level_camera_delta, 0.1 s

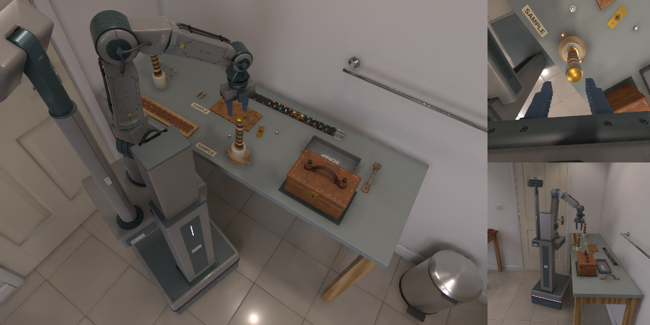R 4 826 795, 0 100 -1, 90 0 44, 46. Base. Camera 1118, 3 82 57, 100 -3 0

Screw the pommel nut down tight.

R482471492500500500500 B500500500
